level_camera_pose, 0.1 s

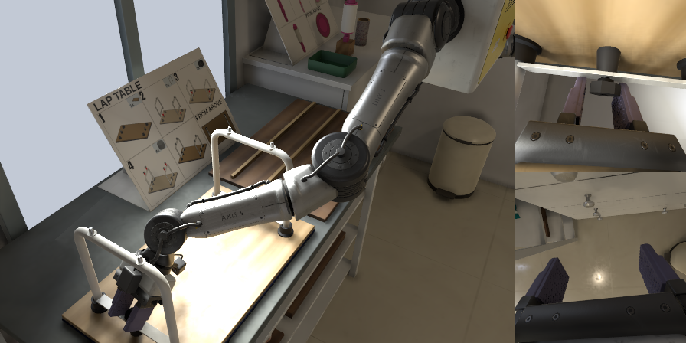R 569 735 1519, -38 91 19, 46 0 89, 94. L -229 690 487, -43 76 -49, 75 -1 -67, 36. Base. Camera 760, 0 60 80, 100 -1 0
R642684630462591519546500589094 L443672372457576451575499433036 B500500500

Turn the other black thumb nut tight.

R642684630462591520546500589094 L443672370458576450576499435036
